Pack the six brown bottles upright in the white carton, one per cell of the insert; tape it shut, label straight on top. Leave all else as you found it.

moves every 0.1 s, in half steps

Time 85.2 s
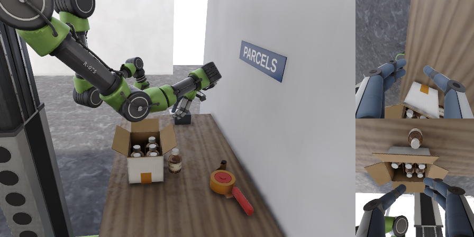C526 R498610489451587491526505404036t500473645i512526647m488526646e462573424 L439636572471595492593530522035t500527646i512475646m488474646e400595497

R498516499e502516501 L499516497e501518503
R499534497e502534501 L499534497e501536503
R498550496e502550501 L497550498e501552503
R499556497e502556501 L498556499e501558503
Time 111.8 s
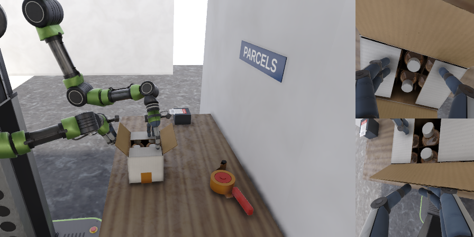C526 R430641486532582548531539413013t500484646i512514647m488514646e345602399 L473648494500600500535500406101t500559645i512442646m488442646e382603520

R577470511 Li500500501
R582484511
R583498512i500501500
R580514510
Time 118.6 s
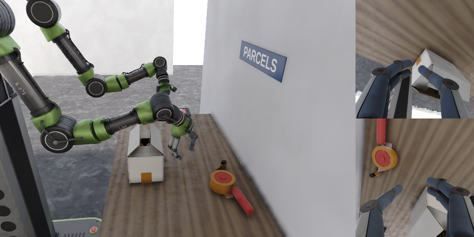C526 R510634446512599506419513443050t500466646i512533647m488533647e403601420 L476630542485598488556499417013t500516645i512486646m488485647e395597537

R587604436493548519500
R580608440494544518500
R564594452494536515500
R549576461496528511500
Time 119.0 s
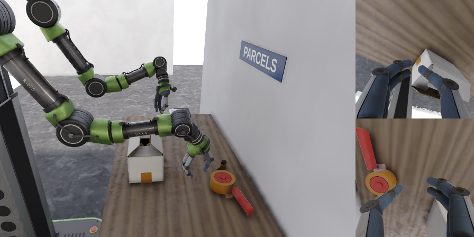C526 R521648438503600502408503462050t500466646i512533647m488533647e417594420 L476630542485598489556499417013t500516645i512486646m488485647e395597537

R530550476496518507500
hold
R503510495
hold
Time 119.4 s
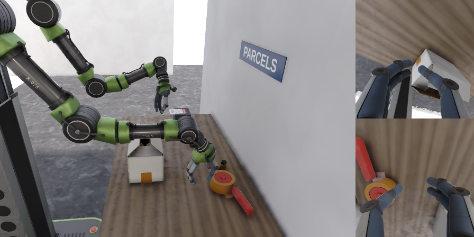C526 R525655435500600500405500469050t500466646i512533647m488533647e422591420 L476630542485598489556499417013t500516645i512486646m488485647e395597537

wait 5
L498500499
hold
hold
B502500500
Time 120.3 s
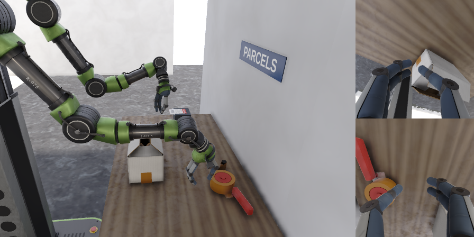C526 R525655435500600500405500469050t500466646i512533647m488533647e422591420 L476630542485598489556499417013t500516645i512486646m488485647e395597537

B508500500
B518501500
B530502500
B539502501
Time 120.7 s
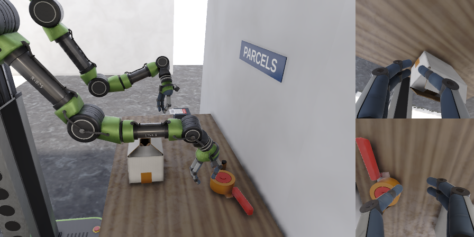C526 R531654436501600500405501469050t500466646i512533647m488533647e429590422 L482630543486598489556499417013t500516645i512486646m488485647e402597538

B545502501
B548502501
B549503500
L492494498501500498500 B545503500
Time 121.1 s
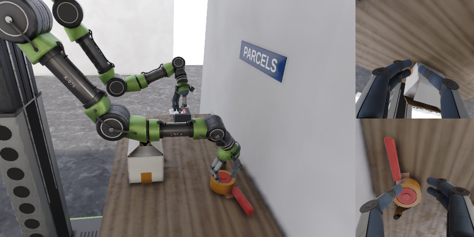C526 R552655441500600500405500469050t500466646i512533647m488533647e449591425 L503631547485598488556499417013t500516645i512486646m488485647e421597542

B539502500
B531501501
B521501501
B510501500
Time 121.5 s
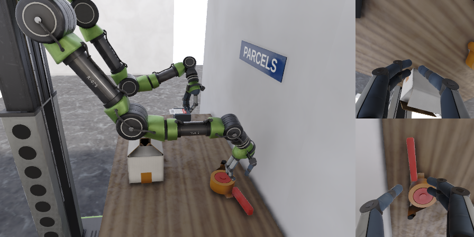C526 R564655443500600500405500469050t500466646i512533647m488533647e461591428 L515630550485598489556499417013t500516645i512486646m488485647e433597545

R494496499
hold
hold
hold
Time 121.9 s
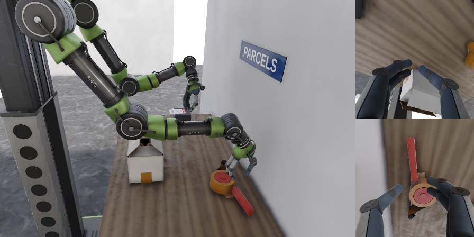C526 R564655443500600500405500469050t500466646i512533647m488533647e462591428 L515630550486598489556499417013t500516645i512486646m488485647e434597545

hold
hold
hold
hold
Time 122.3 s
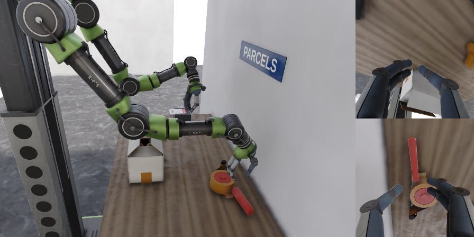C526 R566655443500600500405500469050t500466646i512533647m488533647e462591428 L517630550485598489556499417013t500516645i512486646m488485647e434597545

hold
hold
hold
L500500500
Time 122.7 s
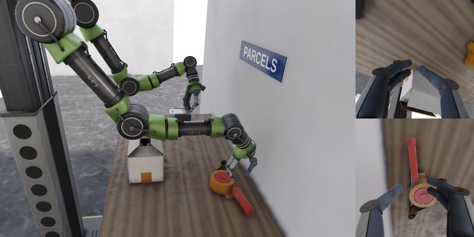C526 R565655443500600500405500469050t500466646i512533647m488533647e462591428 L516630550486598489556499417013t500516645i512486646m488485647e434597545

hold
R498506499
R498524499
R499544497
